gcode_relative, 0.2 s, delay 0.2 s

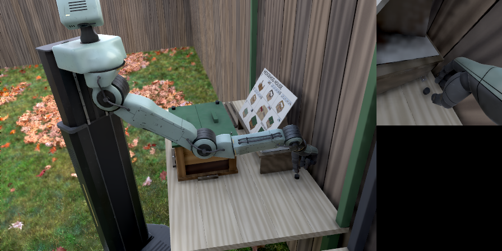R 621 530 50, 0 0 -100, 25 97 0, 31, tips 19 31 149, 31 81 150, 9 82 150, -13 49 79. Base. Camera 944 -545 897, -59 64 -49, 77 63 -9

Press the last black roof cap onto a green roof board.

G91 G1 X0.0 Y0.0 Z0.0 A0.0 B0.0 C0.0 S31.0
